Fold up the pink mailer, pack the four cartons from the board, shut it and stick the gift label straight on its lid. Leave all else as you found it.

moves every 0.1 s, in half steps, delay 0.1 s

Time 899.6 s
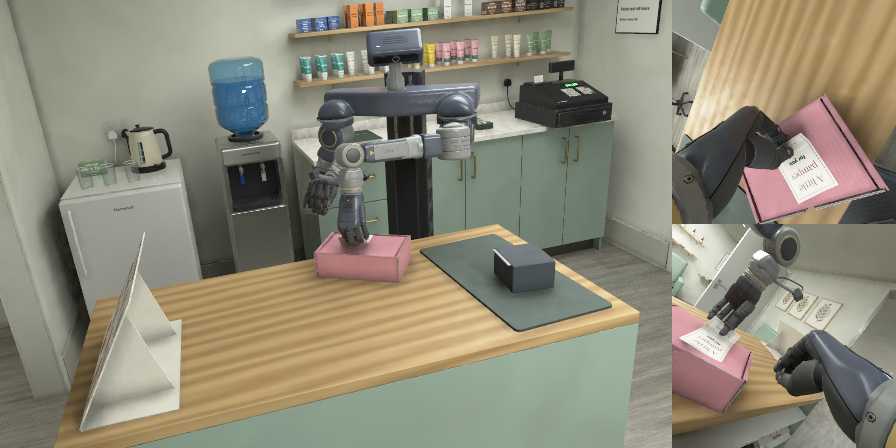C521 R478644650478570433478429433000t514542623i522551626m504549625r487551622l472553609e466673759 L498652609513591540521458588000t516459624i521448626m504448623r487453622l472451609e574595633

L508466518t501484494
L508466518
L508466518e506478503
L507466517
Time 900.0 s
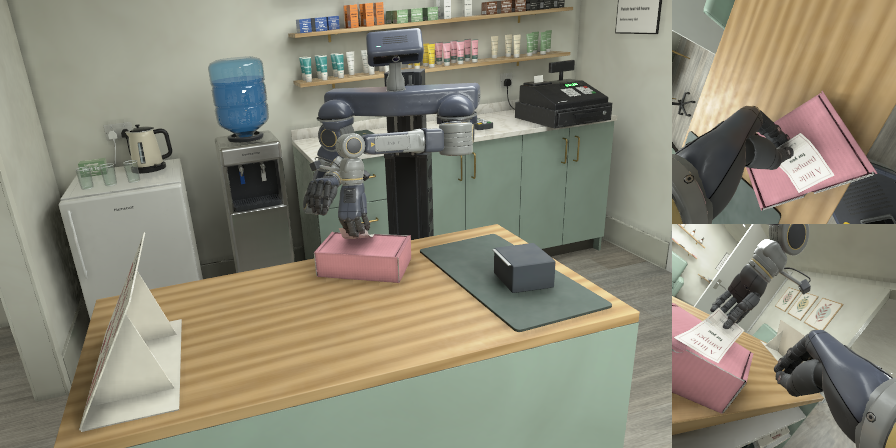C521 R478644650478570433478429433000t514542623i521551626m504549625r487551622l472553609e466673759 L500646612513591540521458589000t516459624i521448626m504448623r487453622l472451609e576592633

L508468518
L507468519
L507466517
L505466512
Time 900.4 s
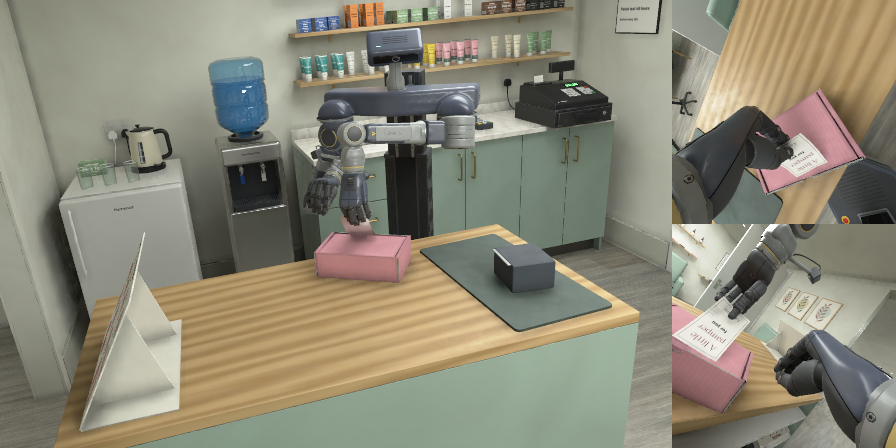C521 R478644650478570433478429433000t514542623i521551626m504549625r487551622l472553609e466673759 L501639616513591540521458589000t516459624i521448626m504448623r487453622l472451609e577588633

L505464507
L502466504503502500500
L499474501501512501500e496486504
L496484499500522500500
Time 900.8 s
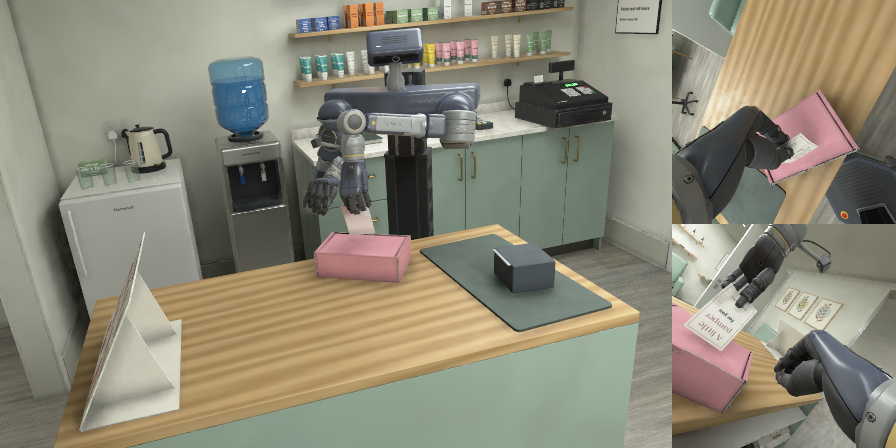C521 R478644650478570433478429433000t514542623i521551626m504549625r487551622l472553609e466673759 L501632617513591540521458588000t516459624i521448626m504448623r487453622l472451609e577585634

L499492499499516499500
L500496500500506500500
Ri500498500 L501498501
hold
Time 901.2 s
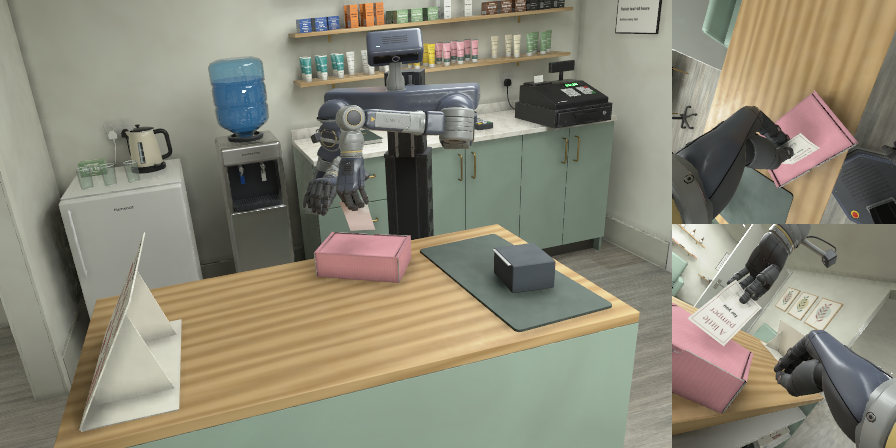C521 R478644650478570433478429433000t514542623i521551626m504549625r487551622l472553609e466673759 L501629617518591538530458585000t516459624i521448626m504448623r487453622l472451609e577584635

hold
hold
L503500503
Lt500484494i499512495
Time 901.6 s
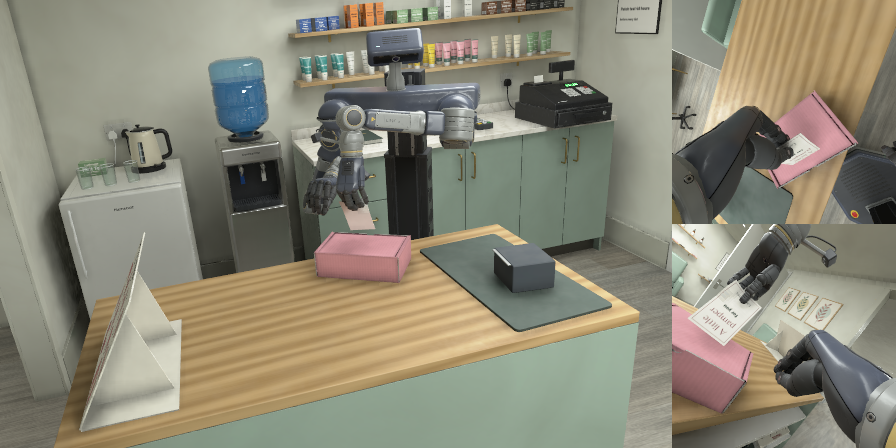C521 R478644650478570433478429433000t514542623i522550626m504549625r487551622l472553609e466673759 L501629617518591539530458585000t516459624i521448626m504448623r487453622l472451609e577584635

hold
hold
L504510501503496511500
L508520500507494522500
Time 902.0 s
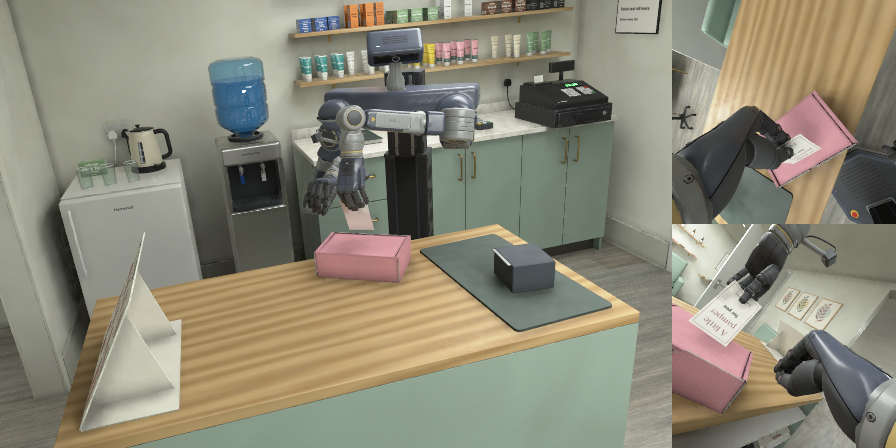C521 R478644650478570433478429433000t514542623i522550626m504549625r487551622l472553609e466673759 L501630617516591539531458585000t516459625i523449626m504448623r487453622l472451609e577584635

Rt500502500 L510524498505496518500
L504526498
Rt500502499 L499528499
L499526499
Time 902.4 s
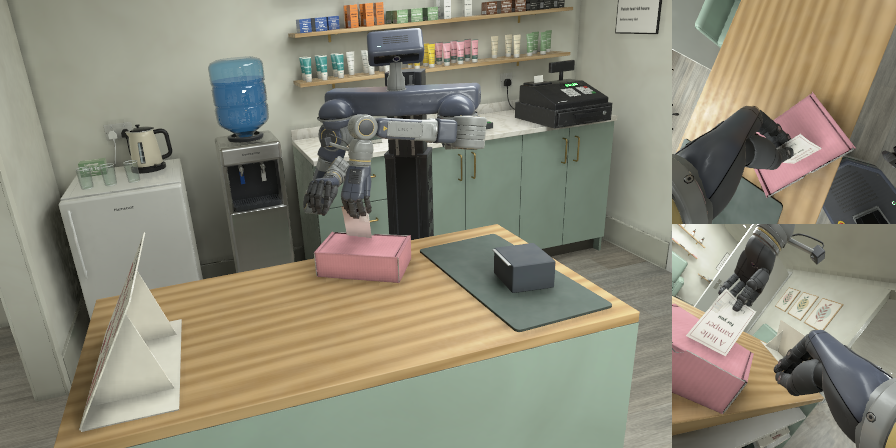C521 R478644650478570433478429433000t514541624i522550626m504549625r487551622l472553609e466673759 L501636616506591542533458585000t515459625i523449626m504448623r487453622l472451609e584589632

L501516499
L503504500
hold
hold
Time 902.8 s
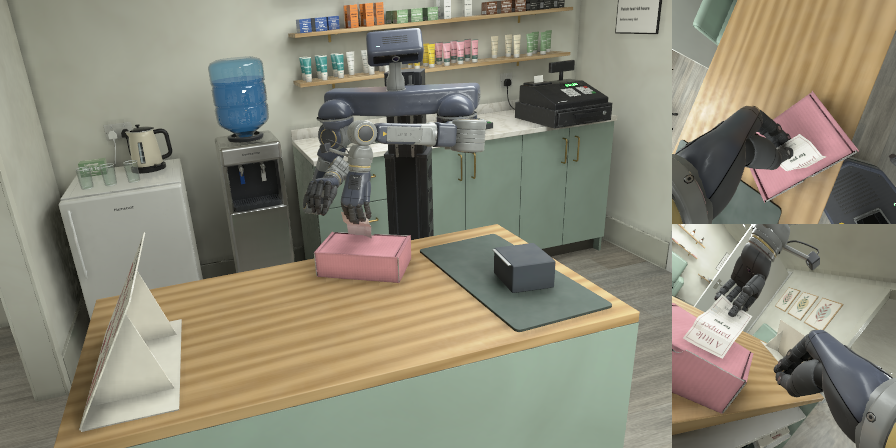C521 R478644650478570433478429433000t514541623i522550626m504549625r487551622l472553609e466673759 L501639616506591542533458585000t515459625i523449626m504448623r487453622l472451609e584591632

L502488507
L503478511e500486503
L507476517e507482504
L509482519
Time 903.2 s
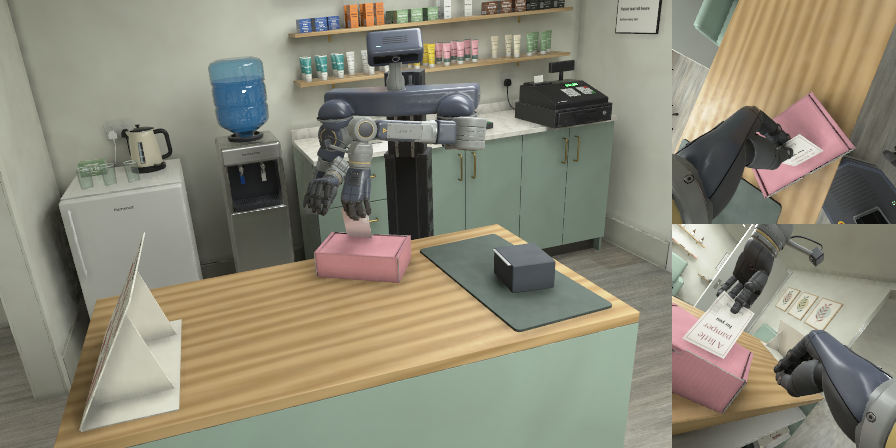C521 R478644650478570433478429433000t514541623i522550626m504549625r487551622l472553609e466673759 L501636617506591542533459585000t515459625i523449626m504448623r487453622l472451609e584590632

L511492526
L510500528
L507502519
hold
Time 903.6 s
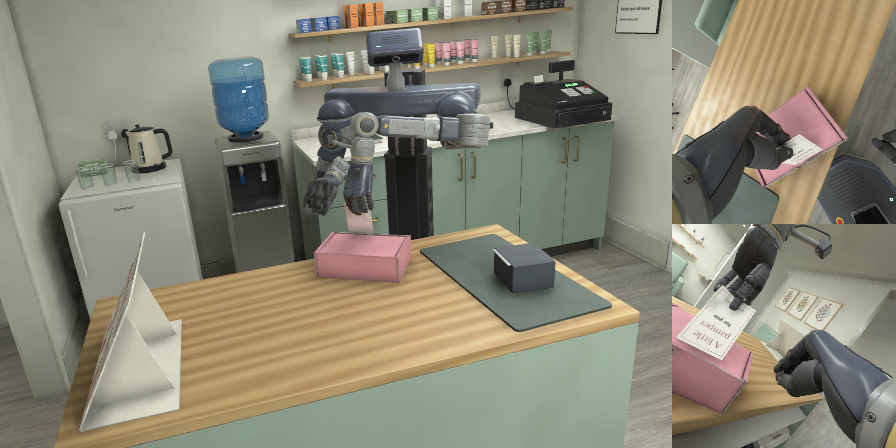C521 R478644650478570433478429433000t514541623i522550626m504549625r487551622l472553609e466673759 L503635622506591542533459585000t515459625i523449626m504448623r487453622l472451609e587588632

hold
hold
L501504499498498493500t501484494i497513495
L500508497497496489500
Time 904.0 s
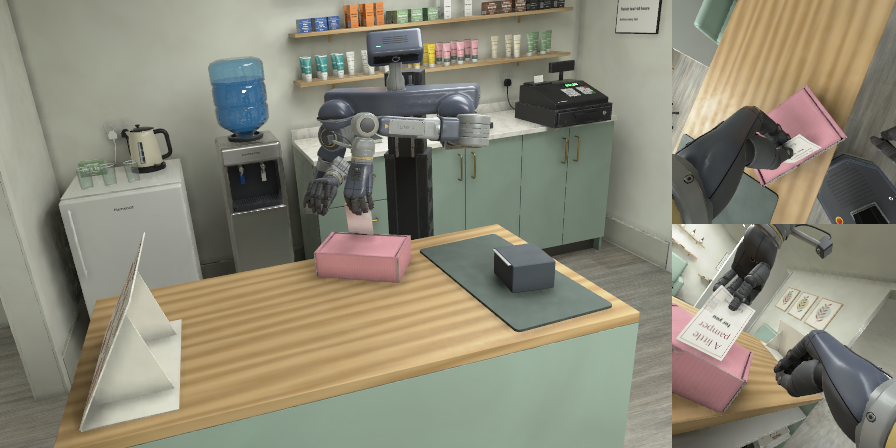C521 R478644650478570433478429433000t514541623i522550626m504549625r487551622l472553609e466673759 L503635623507591542532458585000t515459625i523449626m504448623r487453622l472451609e587588632

L497508492497496492500
L496510486
L495512482i499511496
L495512482
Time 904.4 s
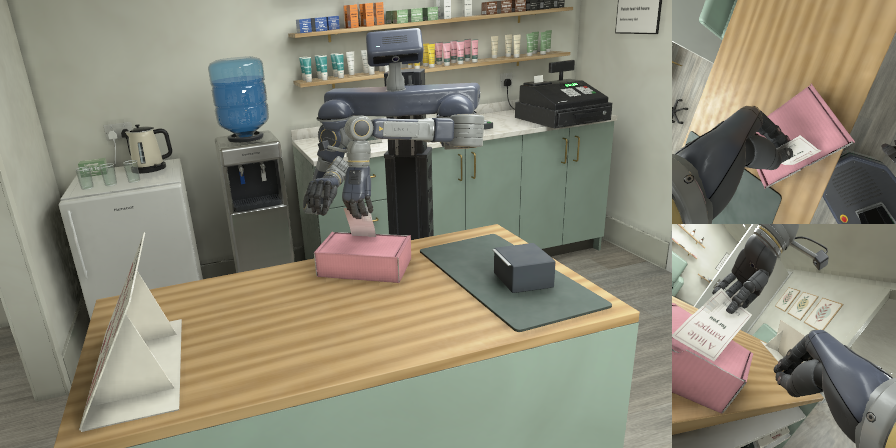C521 R478644650478570433478429433000t514541623i522550626m504549625r487551622l472553609e466673759 L503637620511591541528458586000t514459625i521450626m504448623r487453622l472451609e583588633

L496512483
L496514483
L495514485e492504500
L496512486
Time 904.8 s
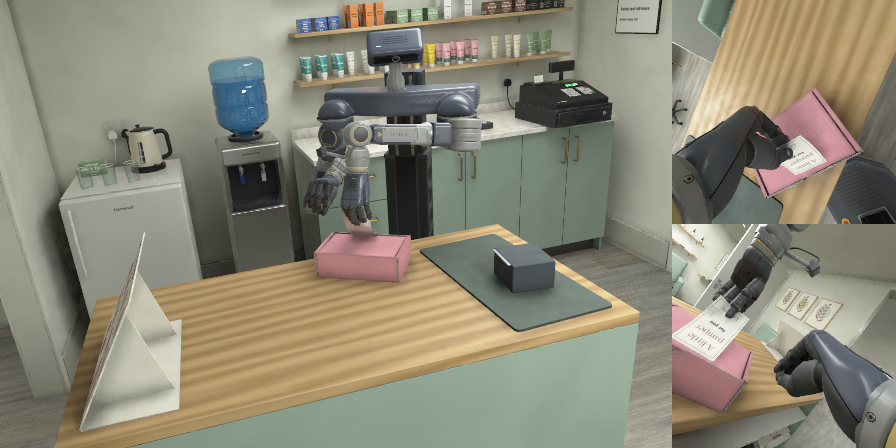C521 R478644650478570433478429433000t514541623i522550626m504549625r487551622l472553609e466673759 L501640615511591541528458586000t514459625i521449626m504448623r487453622l472451609e581590632

L498506493
hold
L501500501
hold
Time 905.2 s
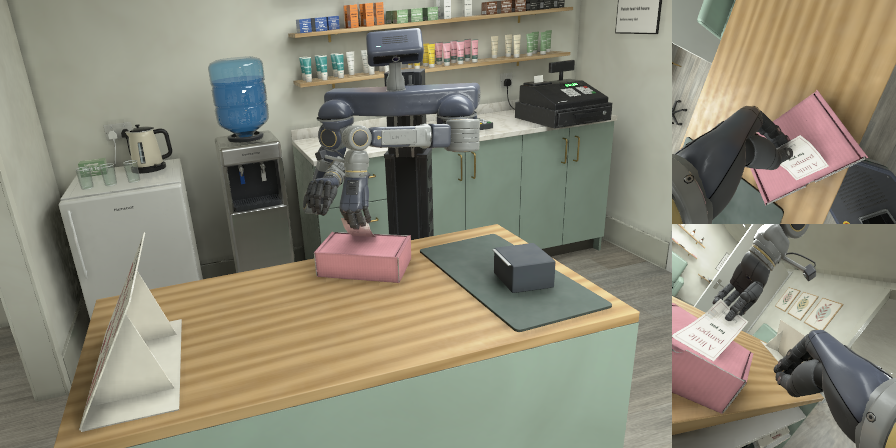C521 R478644650478570433478429433000t514541623i522550626m504549625r487551622l472553609e466673759 L501642614511591541528458586000t514459625i521449626m504448623r487453622l472451609e580591632

hold
L503502497500496500500
L504504496500494500500
L503510494500496500500
